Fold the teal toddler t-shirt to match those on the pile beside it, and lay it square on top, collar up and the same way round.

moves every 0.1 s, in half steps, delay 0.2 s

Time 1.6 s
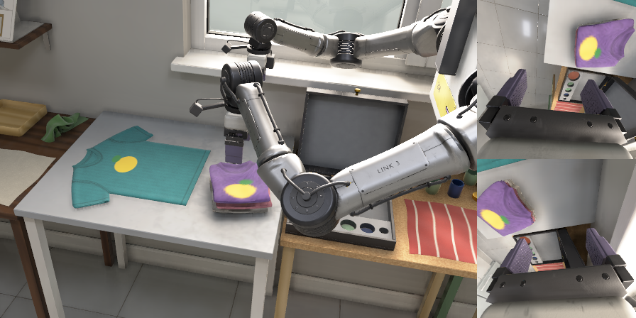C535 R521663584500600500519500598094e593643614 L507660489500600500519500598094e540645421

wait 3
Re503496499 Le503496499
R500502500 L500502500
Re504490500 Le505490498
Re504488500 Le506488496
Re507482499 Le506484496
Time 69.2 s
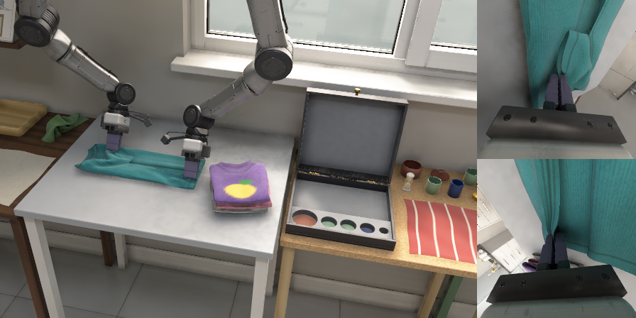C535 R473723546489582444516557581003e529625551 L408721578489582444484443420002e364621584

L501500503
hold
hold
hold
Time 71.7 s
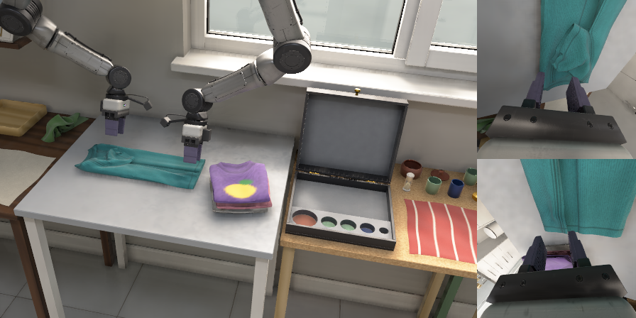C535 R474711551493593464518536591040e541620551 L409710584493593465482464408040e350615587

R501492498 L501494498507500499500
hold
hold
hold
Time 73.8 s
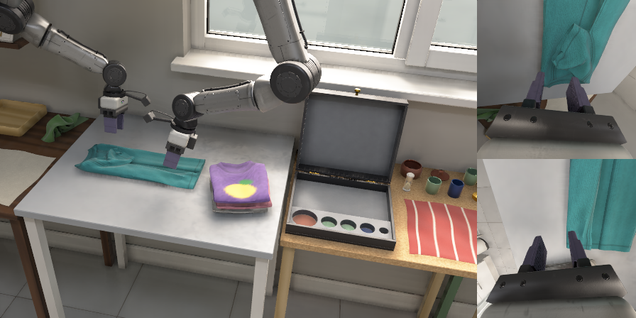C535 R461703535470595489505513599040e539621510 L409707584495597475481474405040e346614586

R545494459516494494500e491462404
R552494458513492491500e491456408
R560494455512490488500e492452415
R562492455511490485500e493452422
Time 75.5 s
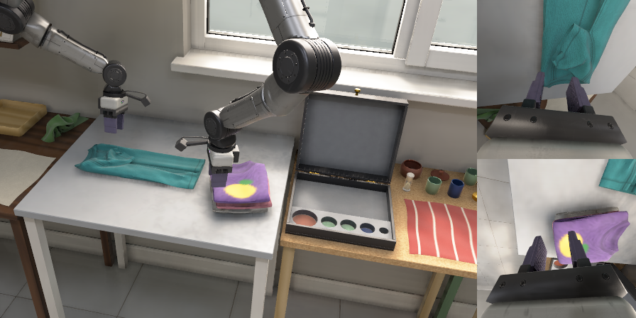C535 R495697509493600506482493598040e536594462 L409707584495597475481474405040e346614586

B500499507
B500500515
B500501525
B500500534
B500500542
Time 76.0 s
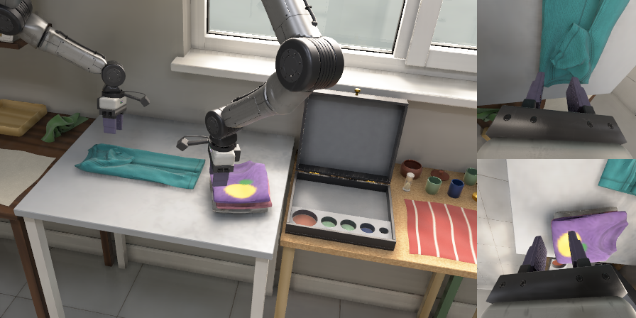C535 R495697510493600505479493598040e538594464 L408707583496597475484474405040e346614584

B500500550
B500500557
B500500564
B500500570
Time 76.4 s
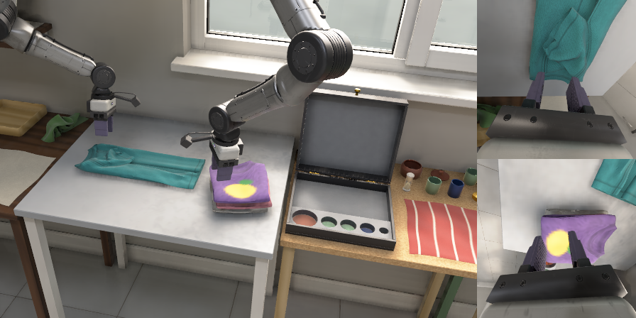C535 R497697517493600505467493594040e545594475 L401707578499597474496474403040e340614572

B500500576
B500500580
B500500583
B500500585
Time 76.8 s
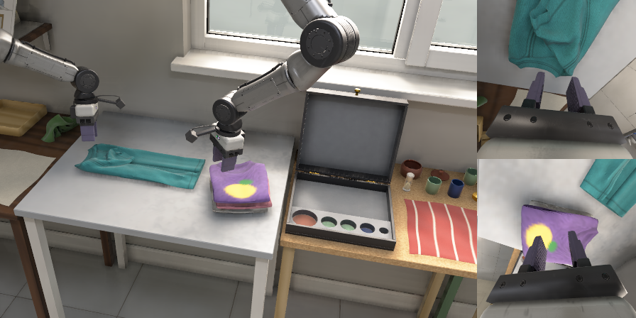C535 R498697528492600503449493586040e553594496 L392707569504597475516474405040e333614552

B500500586
B500500587
B500500587
B500500586
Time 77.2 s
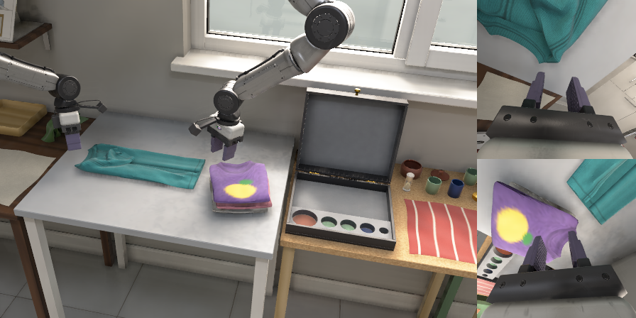C535 R497697542491600501430493571040e557594524 L384707555510597476538474411040e331614525

B500500583
B500500580
B500500576
B500500571
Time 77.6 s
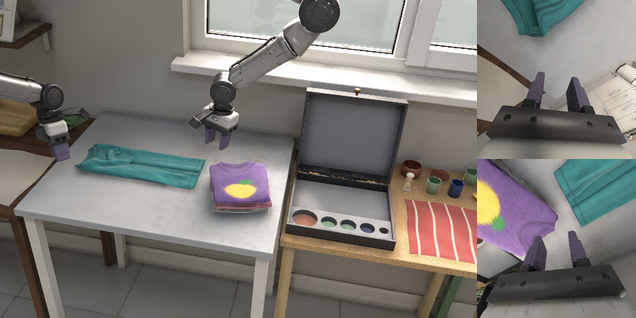C535 R493697553491600499416493554040e555594552 L380707542515597479556474421040e335614498

B500500564
B500500557
B500500550
B500500543
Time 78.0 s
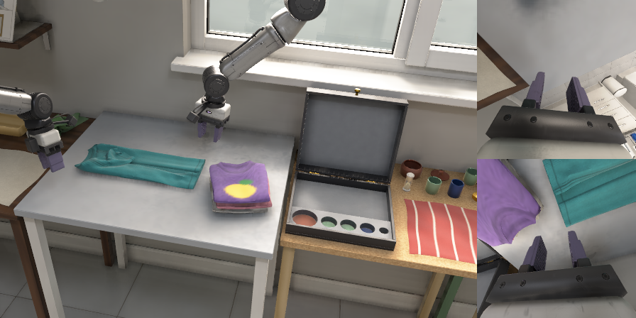C535 R487697563492600497407493536040e548594574 L378707529519597483571474434040e344614477

B500500535
B500500526
B500500516
hold
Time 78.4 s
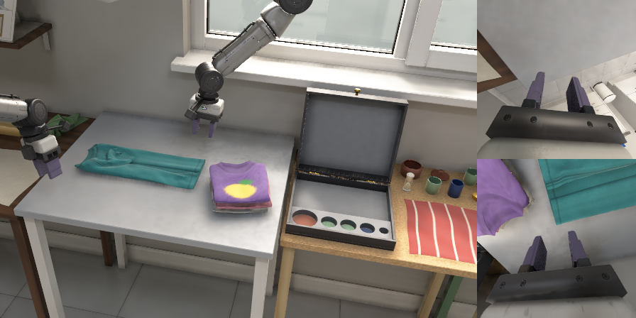C535 R482697569492600496403493523040e541594588 L379707520521597486579474445040e351614464

hold
hold
R500504500 L500504500 B500500501
R500516500e500516500 L500516500e500516500
R500532500e500534500 L500532500e500534500
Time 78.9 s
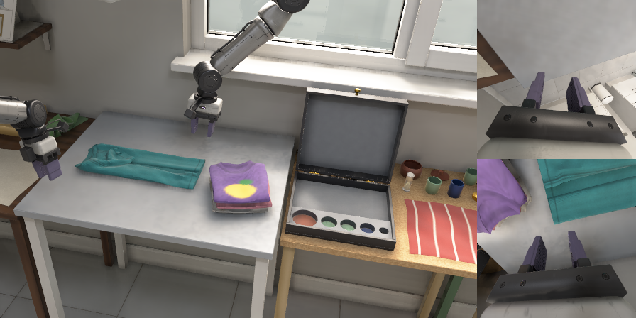C535 R481697569492600496402493521040e540594590 L379707519521597486580474446040e353614462

R500542500e502544501 L500542500e499544497
R500536500e502538501 L500536500e498538499
R500524500e500524500 L500524500e498526499
hold
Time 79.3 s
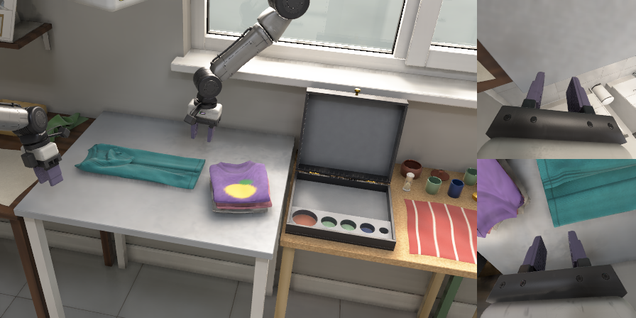C535 R481703569492600496402493521040e539599590 L379712519522597486580474446040e353619462

hold
hold
R500502500500500500496 L509500500502498501496
L519496502504498502500
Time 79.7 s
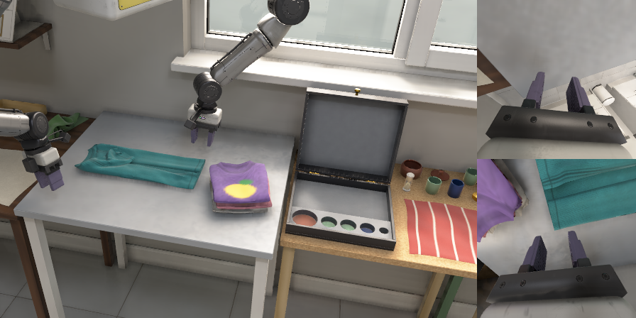C535 R481706569492600496402493521040e540602591 L379715519521597486580474446040e353622462

L534494502505496504500
R499500502 L542492504505494504500
R499502502 L556492503506492505500
R499504502 L566490505509492509500
